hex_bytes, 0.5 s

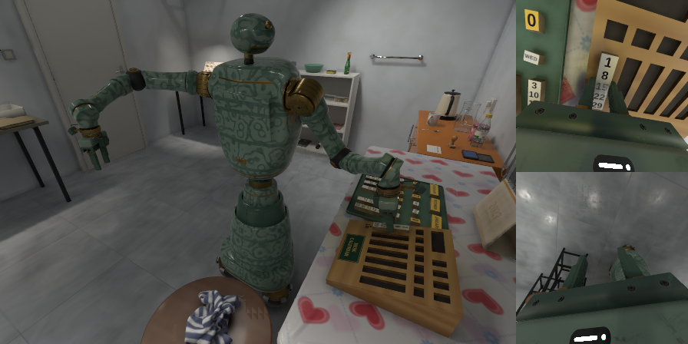R -631 445 890, 0 100 0, -1 0 100, 55. L 436 550 631, 22 97 -13, -50 0 -86, 24. Base. Camera 1369, 0 48 88, 100 1 0

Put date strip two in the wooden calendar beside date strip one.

8008008008008008007ED7FE80479F81D7F8808A56800800800
